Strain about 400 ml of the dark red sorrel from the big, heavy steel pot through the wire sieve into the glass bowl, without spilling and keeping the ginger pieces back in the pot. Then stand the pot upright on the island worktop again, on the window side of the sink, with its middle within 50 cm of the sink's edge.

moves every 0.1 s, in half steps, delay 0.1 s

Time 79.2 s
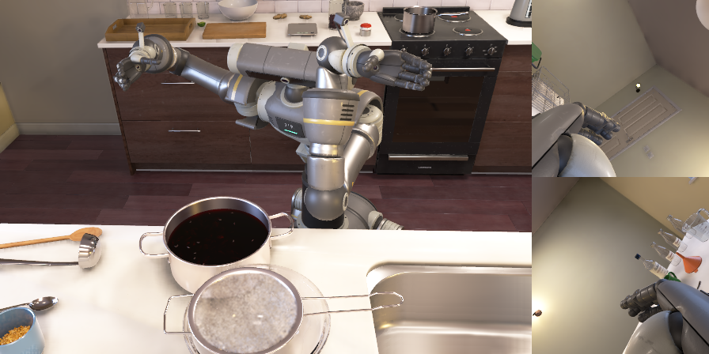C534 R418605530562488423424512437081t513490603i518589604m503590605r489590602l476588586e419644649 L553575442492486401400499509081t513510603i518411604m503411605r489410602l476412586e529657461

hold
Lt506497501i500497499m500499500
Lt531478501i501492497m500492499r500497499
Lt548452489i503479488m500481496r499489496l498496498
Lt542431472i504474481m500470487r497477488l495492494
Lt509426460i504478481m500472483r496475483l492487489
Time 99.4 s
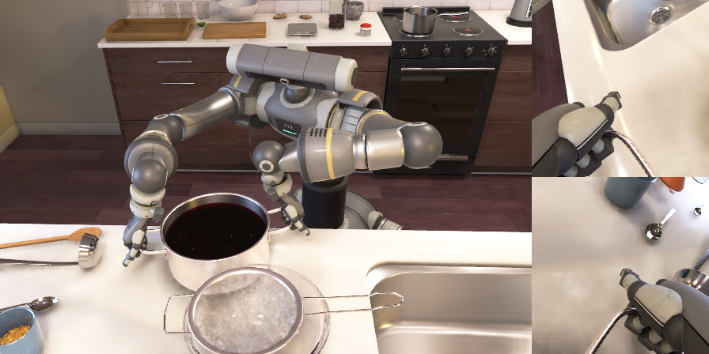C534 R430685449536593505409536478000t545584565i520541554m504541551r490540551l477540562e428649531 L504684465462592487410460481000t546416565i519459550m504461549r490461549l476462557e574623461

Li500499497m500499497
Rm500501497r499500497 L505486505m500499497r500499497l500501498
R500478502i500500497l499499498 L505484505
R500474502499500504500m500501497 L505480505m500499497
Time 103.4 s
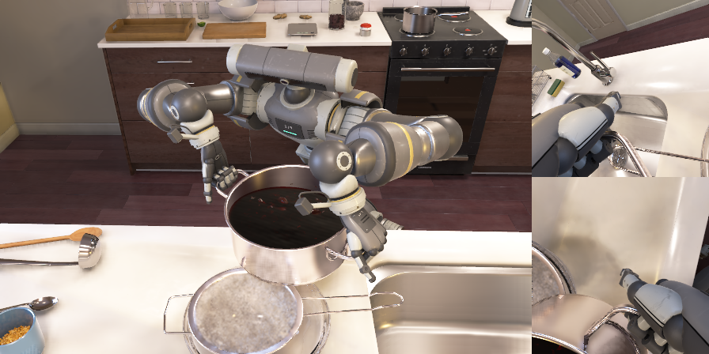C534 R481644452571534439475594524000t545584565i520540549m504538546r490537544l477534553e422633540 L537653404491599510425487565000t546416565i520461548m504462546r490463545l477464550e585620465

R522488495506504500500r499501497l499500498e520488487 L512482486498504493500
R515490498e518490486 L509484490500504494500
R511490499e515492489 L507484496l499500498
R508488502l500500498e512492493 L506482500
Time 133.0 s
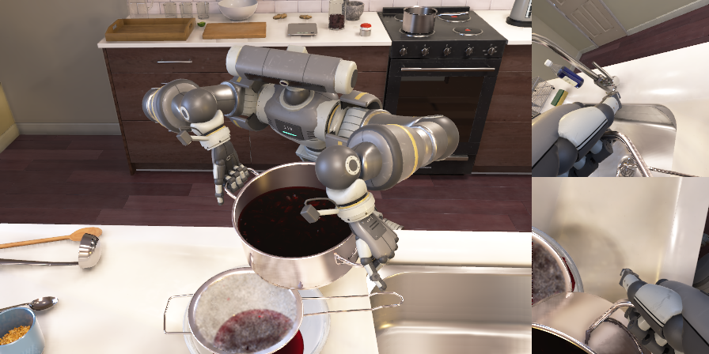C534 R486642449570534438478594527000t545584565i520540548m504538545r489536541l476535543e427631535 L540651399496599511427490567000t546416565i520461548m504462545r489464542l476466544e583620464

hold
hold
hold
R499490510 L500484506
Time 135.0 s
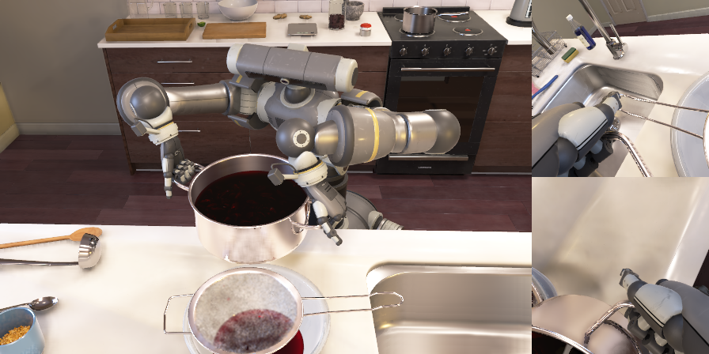C534 R456645461580538454461592508000t545584565i520540548m504538545r489536541l476535543e413637550 L521653427481598496413485547000t546416565i520461548m504462545r489464542l477466544e584618465

R439490513505478512500e503492503 L464484567502478507500
R443488512506478510500e509490496 L468484568505476505500e472482503
R449494507506478510500e513490491 L469488564505478505500e472482503
R451498504505478512500l499500499e516490487 L471492559505478505500l499500499e476486504
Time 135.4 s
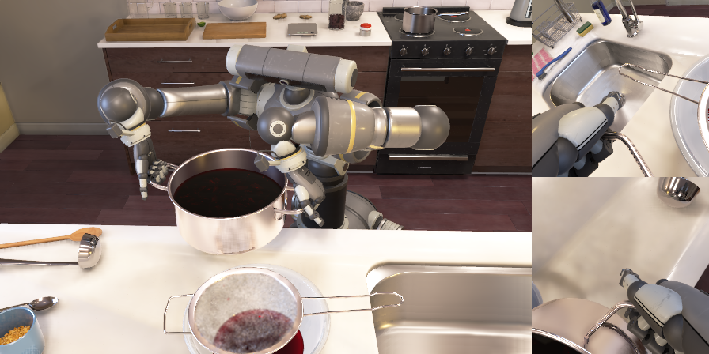C534 R443646463585542468457590502000t545584565i520540548m504538545r489536541l476535543e412638550 L512653440477597493407480532000t546416565i520460548m504462545r489464542l477466544e578615465

R458504502505478512500e519490482 L475498556504478507500e479490501
R465510499505480512500e519494482 L478502552504480507500e483492502
R473518499505482514500e519498484 L484512547505482505500e488498499
R478526496505484514500e516502486 L487520542505484505500r500499498e492504498
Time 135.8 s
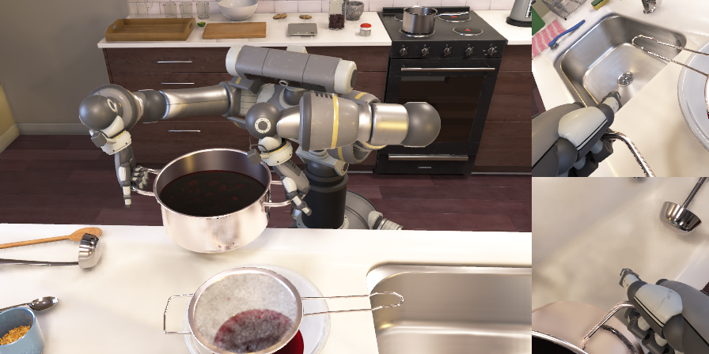C534 R434650462587546481453588497000t545584565i520540548m504538545r489536541l476535543e415637546 L505656450472596491405474518000t546416565i520460548m504462545r489464542l476466544e573613465

R485534494503486513500l500501499e513508489 L493530535502486507500e497508495
R491540494503488513500e510514492 L496536530502488507500l500499498e500512494
R495542495503490511500e509514496 L500538525503490505500e502514492
R497546495503492511500e507518498 L503540519503492505500e504516493
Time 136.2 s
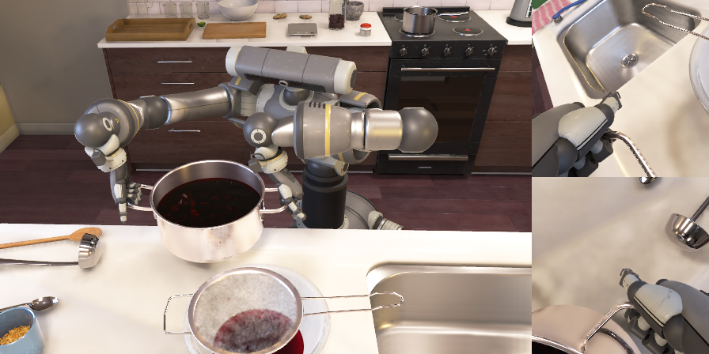C534 R431660460585551490448585492000t545584565i520540548m504538545r489536541l476535542e417640543 L503666456468594488406468509000t546416565i520460548m504462545r489464542l476466543e572616464

R499546498501494511500e503520503 L502542515503494505500r500498498e506518493
R500546498501494511500l499500499e500520506 L503542511503494505500e504520493
R500540500501496511500e500516508 L504540509e504520493
R501538502e500516508 L506536508501500502500e503518495
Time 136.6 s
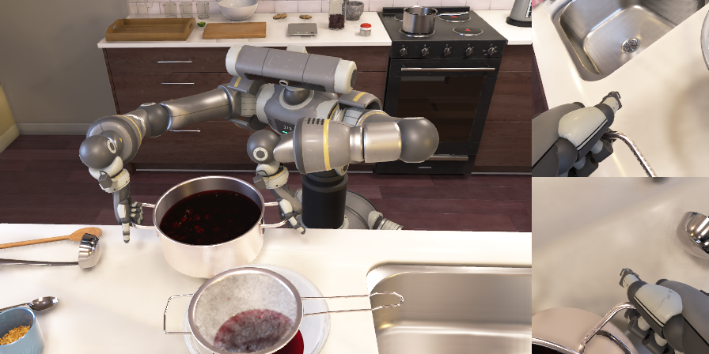C534 R430673459584554494446583490000t545584565i520540548m504538545r489536541l476535542e417646542 L502677458464592487407464504000t546416565i520460548m504462545r490464542l477465543e572620462

R501530504502500509500e499514510 L504528507501500502500e503514497
R501526504r500502498l500501499e499512510 L504522507e501512496
R499518504500498508500e499508510 L505516505502500500500e500510498
R499514504e500506508 L503512503e500508498
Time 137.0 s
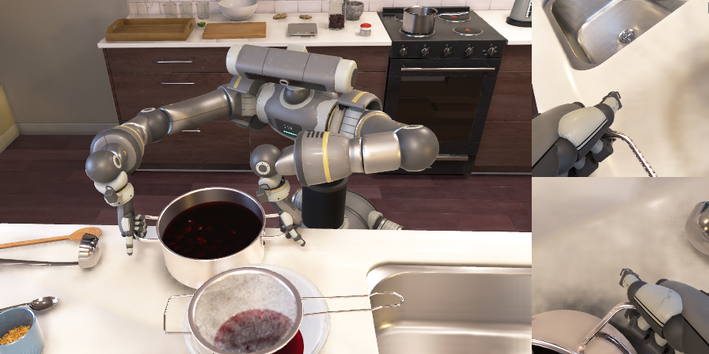C534 R430682459583556494444582490000t545584565i520540548m504538545r489536540l476536541e416650543 L502686459462591487408462504000t546416565i520460548m504462545r490464542l477465543e573624460

R501504502e500500506 L505504505e500504500
R501498504e503498505 L505496505
R501496504e503496505 L505494503
R499496504503500505500e503496505 L505496503
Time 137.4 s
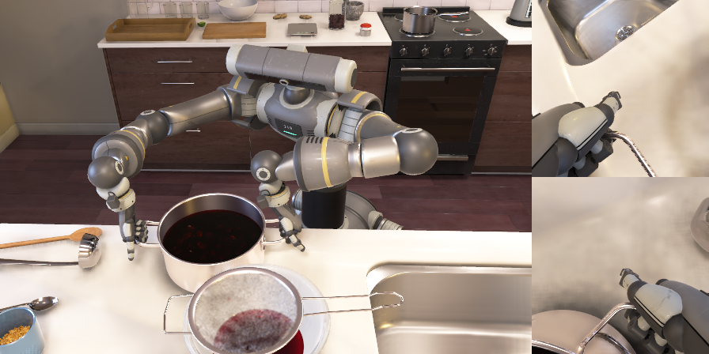C534 R430685459583556494444582490000t545584565i520540548m504538545r489536540l476536541e416652543 L502689459461591487408461504000t546416565i520460548m504462545r490464542l477465543e572626459

Re501496504
R500492502
L505490505r500499498
hold
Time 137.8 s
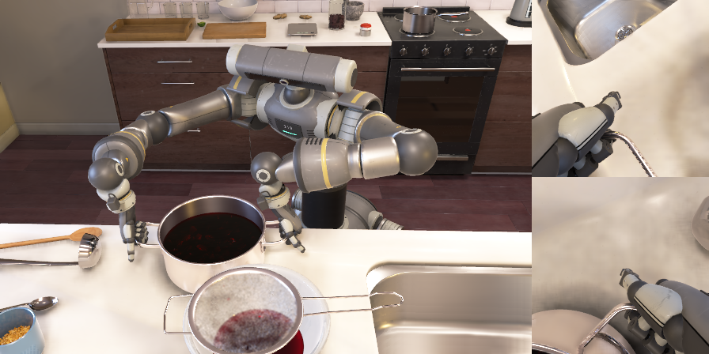C534 R430686459582556494443582490000t545584565i520539548m504538545r489536540l476536541e416653543 L502690459461591486408462504000t546416565i520461548m504462545r490464542l477465543e572626459

hold
Lr500498498
R503496503498500501500i500501497m500502497r500501498 L501500502504502501500i500499497m500499497r500499498
Rt502499500i499499505m500498506r501498507l500498505 Lt502500500i499501505m500502506r500502507l499500504
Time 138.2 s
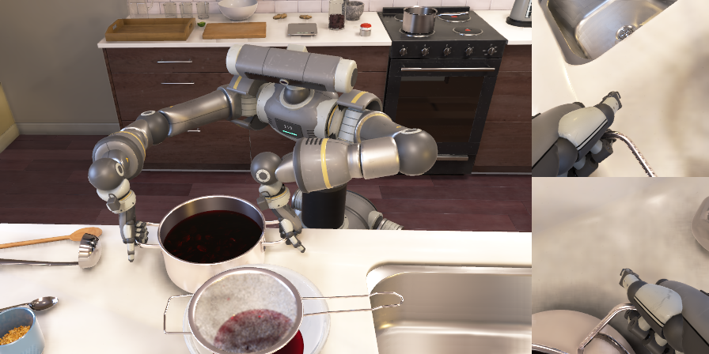C534 R430686459582556494443582490000t545584565i520539547m504538545r489536540l476536541e416653543 L502690459462591487408462504000t546416565i520461547m504462545r490464541l477465543e572626459

Rt506498501i499504525m500503528r501501526l500503522 L503498503502500500500t505502501i499496524m500497528r500498527l499495522
R501498502t507497501i500521538m500525546r500520544l498517532 Lt508503502i500478537m500475546r500479544l497480532
Rt507497501i500527532m500535540r499529539l498521527 Li501469534m500465540r499469538l498478526
Ri501523516m500531521 Li501475518l498481513
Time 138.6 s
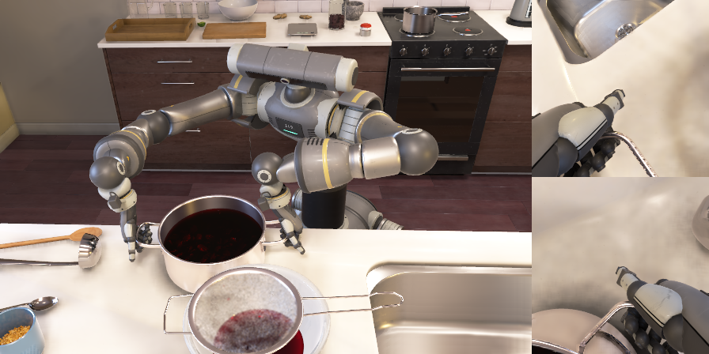C534 R431686459582556493443582489000t551582566i518548579m504547582r490541576l476543568e416653544 L502690459461591488408461504000t552418567i519452578m504453582r490457577l476456570e572627459

Ri501511505r499514507l499507504 Lt501501500i501487505r499486506l498492504
Ri500506502m500505501r499508502l499505502 Lm500495501r500494502l499496501
Li500499500
Rr500503500 Lm500499500r500498500
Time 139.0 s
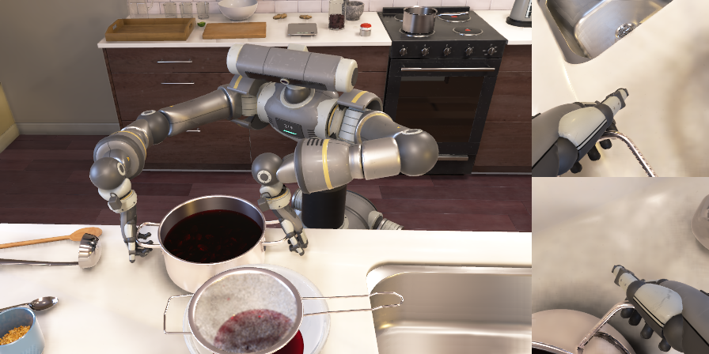C534 R431686459582557494443581489000t554580567i519566588m504570593r489564589l474556577e415653544 L502691459461591488408461504000t554419567i520432588m504430593r489435589l473443577e572627459

L498496500
R500492500 L498494500
R499490498 L496492499
R499490496 L495490497
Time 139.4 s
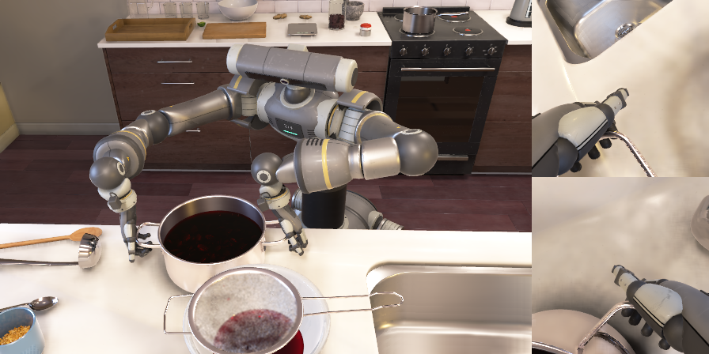C534 R430686459582557493443581489000t554580567i519567588m504570593r489566589l474557577e415653544 L502690459461591488408461504000t554420567i520433588m504430593r489434589l473442577e572627459

R499490496 L495490495
R499490498 L495492497500500500500
R499490498 L496494499502500500500
R499496498503500503500
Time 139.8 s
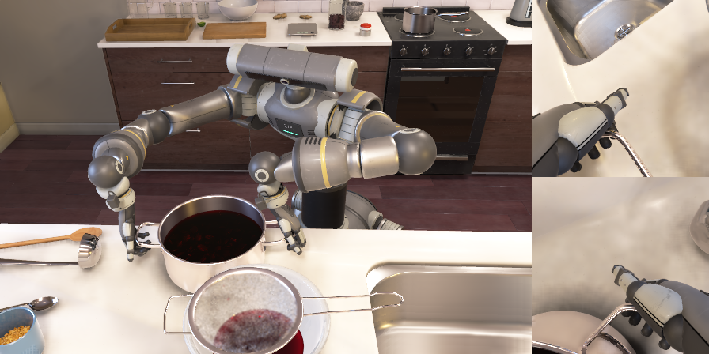C534 R430684458582557494443581489000t554580567i519567588m504570593r489566589l474557577e416652543 L501689458461591488408461504000t554420567i520433588m504430593r489434589l473442577e571626459

R498500500505500505500 L502500499504500499500
R494502500505500505500 L504502499506500500500
R489504501504502507500e510486494 L506502501506500501500
R487504501506502510500e510484492 L510500502506500501500
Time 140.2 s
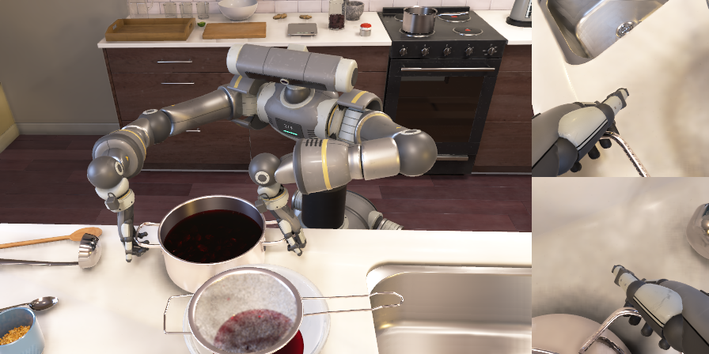C534 R429685458580560495440580492000t554580567i519567588m504570593r489566589l474557577e417651541 L501689458461592492408461503000t554420567i520433588m504430593r489434589l473442577e572627459

R485498500505500512500 L514498503506500500500
R480504499507500512500 L516500502
R474500497505500512500 L515498500504500499500
R477490502503500511500 L516488500504500501500
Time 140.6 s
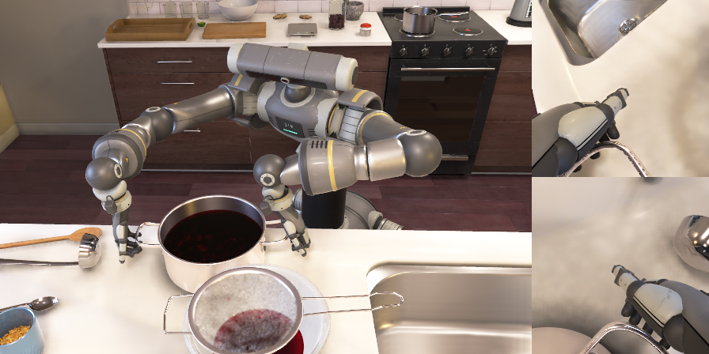C534 R425686458575566498434575496000t554580567i519567588m504570593r489566589l474557577e420648539 L504690459461592495408461501000t554420567i520433588m504430593r489434589l473442577e574627459

R479478503502502509500 L516478502
R485470500500502506500 L512468501
R490462499 L506460500
R496448501 L504450501e506476510
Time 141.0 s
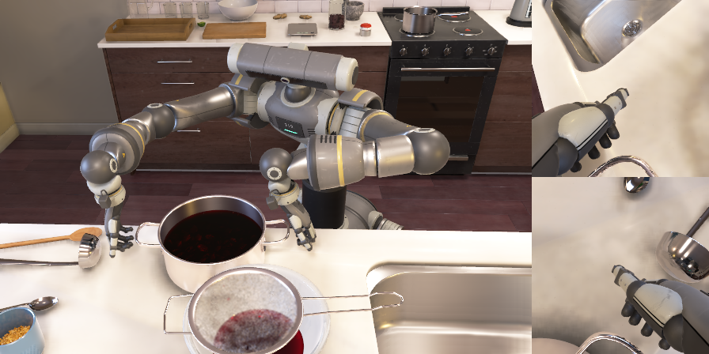C534 R421681458571570498429571497000t554580567i519567588m504570593r489566589l474557577e421645538 L507684459461592496408461501000t554420567i520433588m504430593r489434589l473442577e578627460

R503440505 L503440503e505472512
R507436512 L507436512e509474513
R512436519 L512436519e511476513
R514442524 L516442525e515476514
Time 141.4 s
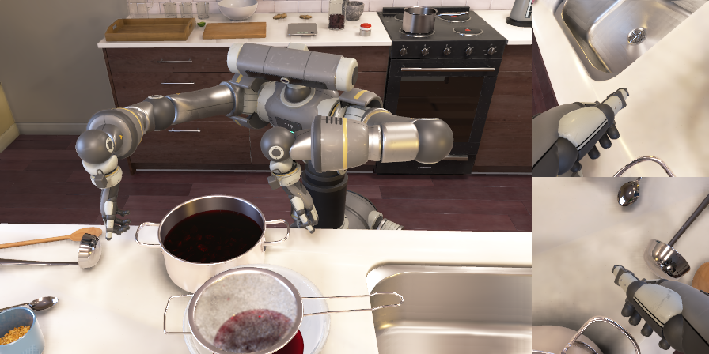C534 R421668460571571498429571497000t554580567i519567588m504570593r489566589l474557577e423639538 L508672461461592496408461500000t554420567i520433588m504430593r489434589l473442577e580622463

R516452527 L516452527
R513464522 L513466522
R510474517 L508476517
R506486510 L506486510
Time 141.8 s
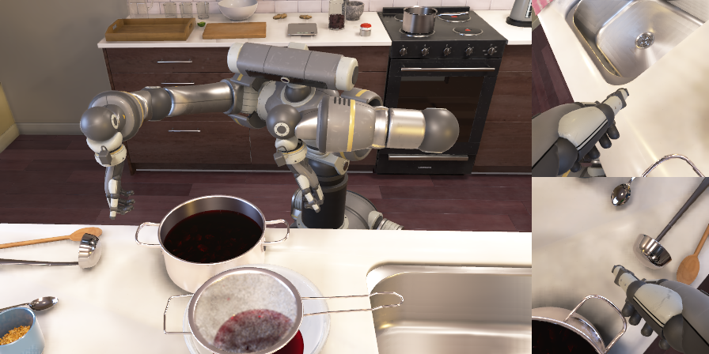C534 R424659465571571498429571497000t554580567i519567588m504570593r489566589l474557577e420634542 L511662466461592496408461500000t554420567i520433588m504430593r489434589l473442577e583618465

hold
hold
hold
hold
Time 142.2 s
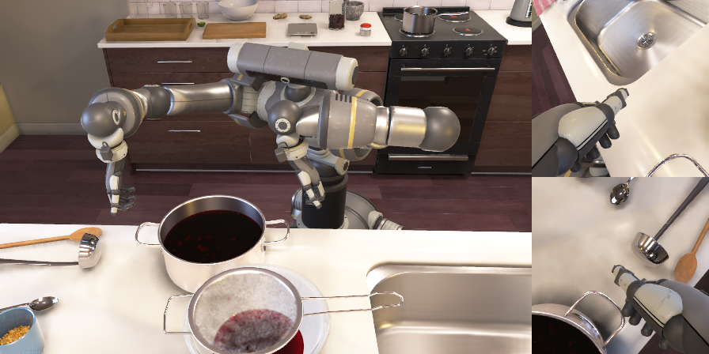C534 R425658466571571498429571497000t554580567i519567588m504570593r489566589l474557577e419634544 L512661466461592496408461501000t554420567i520433588m504430593r489434589l473442577e583617466

hold
R500500498
R500502494 L499504496
R498504493 L498504493
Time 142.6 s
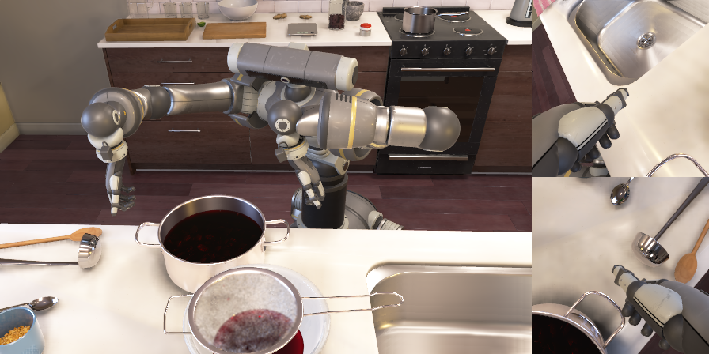C534 R425658465571570498429571497000t554580567i519567588m504570593r489566589l474557577e419634543 L512661466461592496408461501000t554420567i520433588m504430593r489434589l473442577e583617466

hold
hold
hold
hold
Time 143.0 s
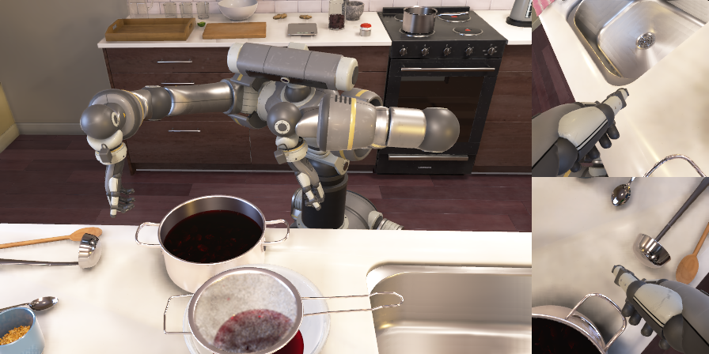C534 R424659465571571498429571497000t554580567i519567588m504570593r489566589l474557577e420634543 L511662466461592496408461500000t554420567i520433588m504430593r489434589l473442577e583617465

hold
hold
hold
hold
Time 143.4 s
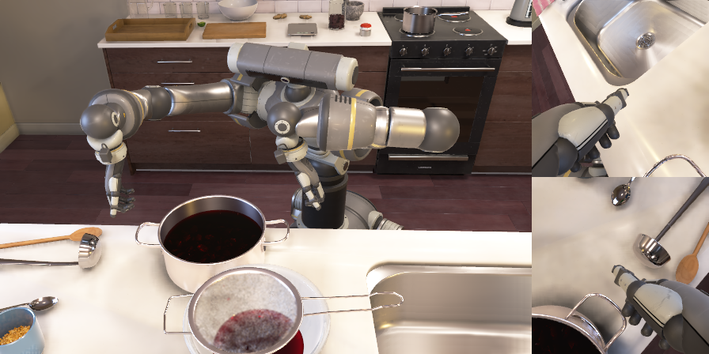C534 R424659465571571498429571497000t554580567i519567588m504570593r489566589l474557577e420634543 L511662466461592496408461500000t554420567i520433588m504430593r489434589l473442577e583617465

hold
hold
hold
hold
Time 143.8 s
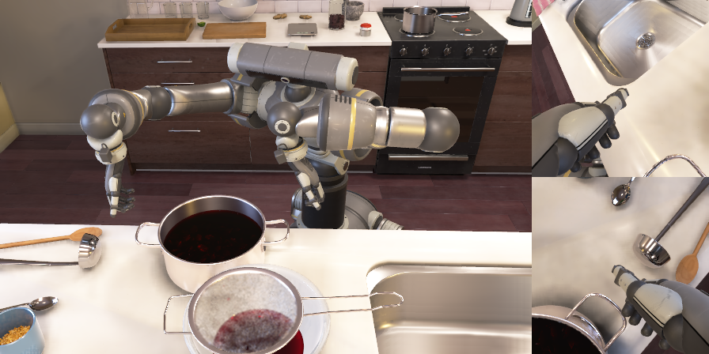C534 R424659465571571498429571497000t554580567i519567588m504570593r489566589l474557577e420634543 L511662466461592496408461500000t554420567i520433588m504430593r489434589l473442577e583617465

hold
hold
hold
hold
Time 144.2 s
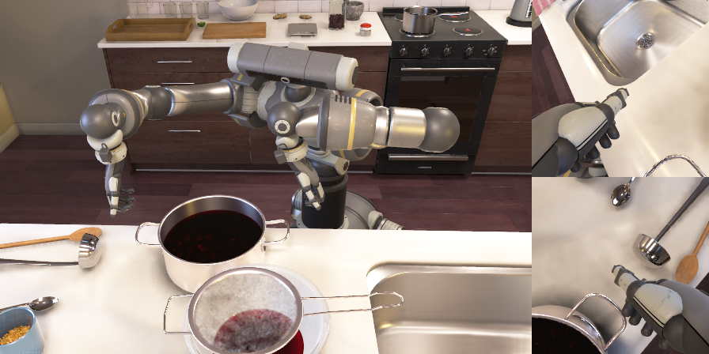C534 R424659465571571498429571497000t554580567i519567588m504570593r489566589l474557577e420634543 L511662466461592496408461500000t554420567i520433588m504430593r489434589l473442577e583617465

done
